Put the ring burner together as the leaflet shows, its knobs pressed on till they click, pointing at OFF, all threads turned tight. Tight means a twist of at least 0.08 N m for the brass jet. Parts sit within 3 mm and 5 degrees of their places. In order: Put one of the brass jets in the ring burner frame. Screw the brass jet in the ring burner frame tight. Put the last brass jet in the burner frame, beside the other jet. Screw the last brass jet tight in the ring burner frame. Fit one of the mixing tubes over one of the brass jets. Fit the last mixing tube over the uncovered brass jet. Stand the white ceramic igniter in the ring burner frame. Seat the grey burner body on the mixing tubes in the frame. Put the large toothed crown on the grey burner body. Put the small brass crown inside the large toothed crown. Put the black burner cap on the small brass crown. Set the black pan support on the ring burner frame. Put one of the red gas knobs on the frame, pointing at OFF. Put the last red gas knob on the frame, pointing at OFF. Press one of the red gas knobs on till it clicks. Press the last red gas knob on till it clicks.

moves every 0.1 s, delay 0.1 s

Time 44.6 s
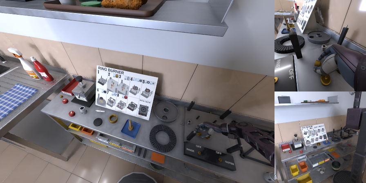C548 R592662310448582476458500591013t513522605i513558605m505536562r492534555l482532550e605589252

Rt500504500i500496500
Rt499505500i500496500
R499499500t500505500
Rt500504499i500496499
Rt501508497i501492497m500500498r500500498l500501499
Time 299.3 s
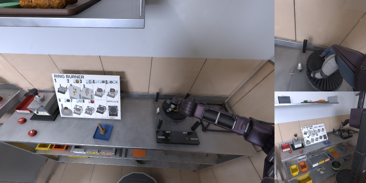C548 R548636342468593516546500589034t513506605i512569605m505537553r492536547l482535543e601580269

R521508505500505500500
R509508502
hold
hold
hold
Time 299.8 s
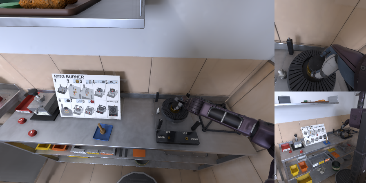C548 R561639345470593519555500584034t513506605i512569605m505537553r492536547l482535543e603580266

hold
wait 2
R499503499
R499507499
R499510499
R499509499
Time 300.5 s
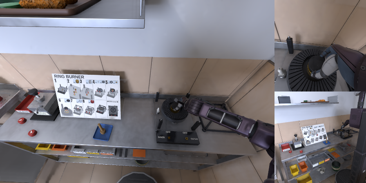C548 R561640345470593519555500584034t513506605i512569605m505537553r492536547l482535543e603580266

hold
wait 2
R499501499t501511499i501490499
R499500500t501500500i500499500
Rt500498500i500502500
Rt500496500i500504500
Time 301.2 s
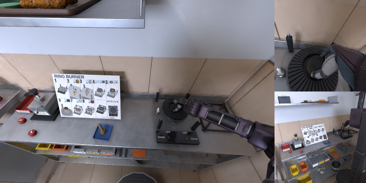C548 R561643345470593519555500584036t513505605i512570605m505537553r492536547l482535543e602582266

Rt499495500i500508500m500499502r500500501l500500501
Rt499495500m500500505r500497503l500500503
Rt500499500i500504500m500499506r500498505l500499503
Rt500501500m500500505r500499503l501498505
R498499499i500499500m500500504r500500502l500499503
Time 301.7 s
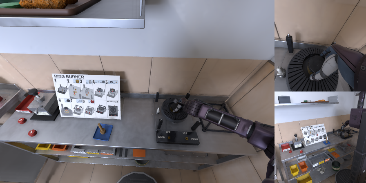C548 R561643345470593519555500584046t512499605i512578605m505537557r492534550l481535545e602582266

Rm500500503r500501503
Rl500500501
R499499499r500500503
R499494499r500499502l501499502
R499484499l500500501
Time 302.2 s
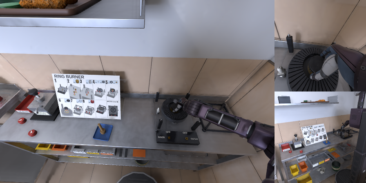C548 R561643345470593519555500584043t513501605i512578605m505536562r492535554l482534549e602582266

R499481499l500500501
R499487499
hold
R499499500
hold
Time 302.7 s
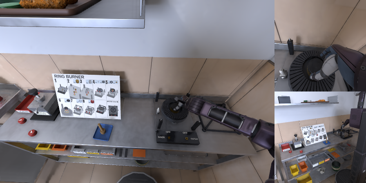C548 R561637345470593519555500584043t513501605i512577605m505536562r492534555l482533550e603579266

hold
hold
R499495499
R499492499
R499492500
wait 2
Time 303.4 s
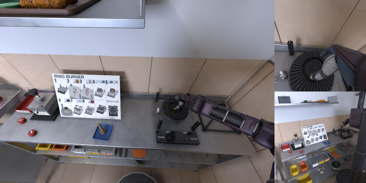C548 R561635345470593519555500584043t513501605i512577605m505536562r492534555l482533550e604579266

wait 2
Rt500499500i500502500
Rt500495500i500506500
Rt500492499i500509499
Rt500491499i500509499
Rt500493499
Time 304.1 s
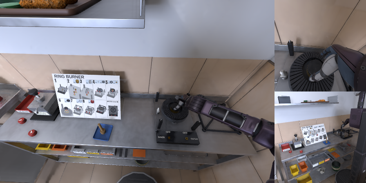C548 R561635345470593519555500584053t513495604i512585605m505536562r492534555l482533550e604579266

hold
hold
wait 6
R511501498498494497500t500502501i501500500
R523502497496488495500t500504501i500498500
R534503495494484494500t500510503i500494502
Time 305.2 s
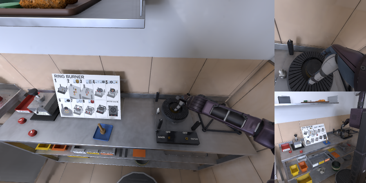C548 R563636345471594517551500586058t512490604i513586605m505536562r492534555l482533550e604578266

R535503495493482494500t500504501i500497500e510481491
R536503495493482493500t500502500e508481494
R535502496493482493500t500499500i500501500e506483496
R535503495492482493500t500508501i500493501m500500499r500500499l501500499e504489496
R535503495492481493500t500502499i500496496m500500501r500500501l501500500
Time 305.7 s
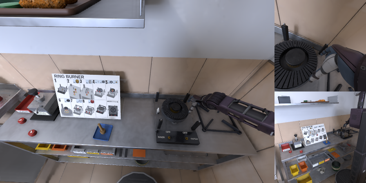C548 R580637342479598499525507597051t513496605i513582606m505536562r492534555l482533550e608570262

R535504495492481492500i500499496
R535504495493481492500t500499495i500501493m500500501r500500501
R534504494493481492500t500503494i500498494
R534504494493481493500t500504494i500496494
R534503494494481492500t500505493i500496494
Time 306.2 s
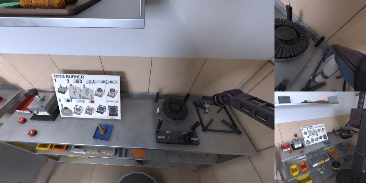C548 R598640339493598482497518598041t513502600i513575599m505536563r492534556l483533550e608568262

R534504494497481491500t500505493i500496494
R533504493502482490500t500505494i500495496
R532503493506483489500t500504496i500495498
R528502492511485489500t500505497i500497499
R524503492514487489500t500502500m500500499r500500499
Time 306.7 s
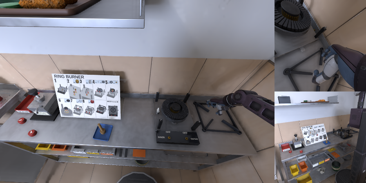C548 R614642336513598484472520594030t513509592i513568592m505536563r492534556l483533550e608569262

R519505493516488490500t500502499i500498500m500501500
R516508494516488491500t500502500i500498500m500501500
R512513495515486491500t500506499i500495499m500500499r500500499l500500499
R509519496514485491500i501495500m500499500r499500500l500499500
R505527497511484491500i501495500
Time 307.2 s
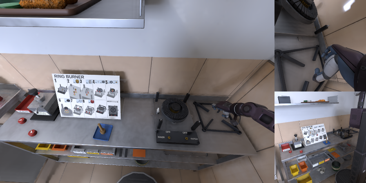C548 R623646335529595512454503589023t513514591i513564591m505537562r492534555l483533550e611571253

R502533498508484491500t501502500i501496501m500500501r500500501
R499534498506486491500i500498500
R498531498504490493500t501502500
R498520498503494496500i500499500
Rt500502499i501496499m500500499r500500499
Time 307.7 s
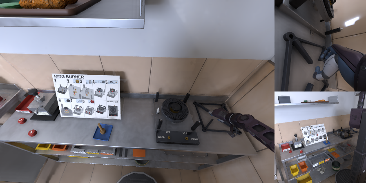C548 R625659334536589529437500578017t514518591i514559591m505537563r492533556l482532550e607583252

Rt500501500i500499500r499500500
R499498500t500501500i500501500
hold
hold
Rm500500501r501500500
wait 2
R498508500
R497517500499500500500
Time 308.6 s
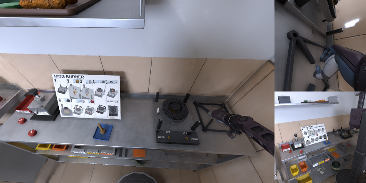C548 R625661334536588531436500577015t514520590i514559591m505537563r492533555l482532550e606586252

R497523500
R498521500
R498513499
hold
R499501498500500499500
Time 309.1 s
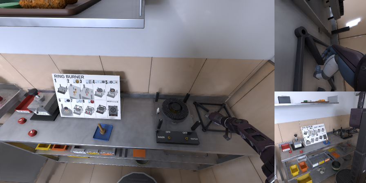C548 R624669334536589530436500577015t514520590i514559591m505536562r492533555l482532550e601593255

R499501499t500505500i500495500
hold
Ri500495500
Ri501495500
Ri501495500
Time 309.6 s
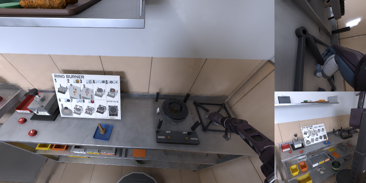C548 R625670335536588530436500577008t514524590i515554591m505536562r492533555l482532550e601593255

Rt500502500i500495500
Rt500503500i500495500
Ri500495500
Rt501503500i501495500
Rt500499500i500499500
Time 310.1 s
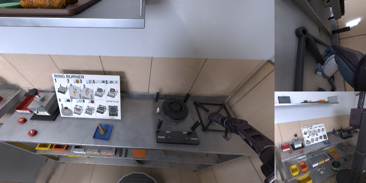C548 R624670335536588530436500577001t514528591i515547593m505536562r492533555l482532550e601593255

Rt502511494i503489492m500500499r500501499l500501499
Rt503522485i505480482m500500497r500500498l500500498
Rt505528478i507475474r500500497
Ri507475475m500500497l501500498
Rt505528478i507473474m500500497r500500498l501500498
Rr500500498
Rm500500497r499500498l500500498
hold
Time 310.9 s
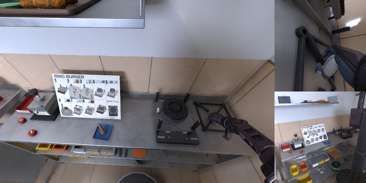C548 R625670335536588530436500577000t515530590i516548592m506537557r492534551l483533547e601593255

R499494499i508472473m500500498r500500498l500500498
R500482500501500498500e512483494
R501469501i508472472m500501498r500501498l500501498e518472492
R502458502
R501453501500501501500
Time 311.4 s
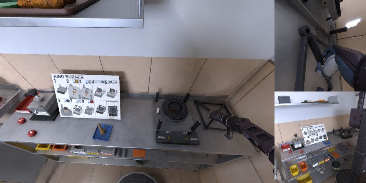C548 R624664334537588531435501576000t515530591i515548593m506537554r492534549l482533544e604588253

R501453501498501503500
R502454502496500505500t504526476i508472471r500501499l500501499
R503457503495500506500
R504458504495500506500
R505458504494500507500
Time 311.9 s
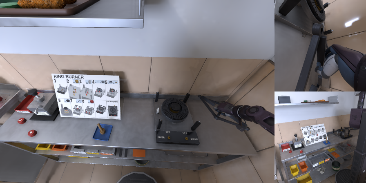C548 R626645336531591526436501577000t516530591i515548593m506538553r492535548l482535543e610575251

R506457505493500508500r500501499
R506457506492500510500t503528475i508470470
R505458506492501509500
R504458504493500508500
R502460502495500506500i508470468
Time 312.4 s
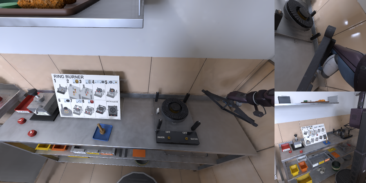C548 R629629338519597515436500576000t517531591i515548593m506538553r492536547l482535543e609570257

R500462500
R499469499
hold
hold
hold
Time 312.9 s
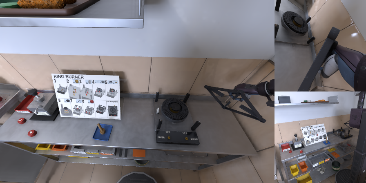C548 R630616339513599510436500576000t517531591i515549593m506538553r492536547l482535542e608565261

hold
hold
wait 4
R497494498
Re501496500
hold
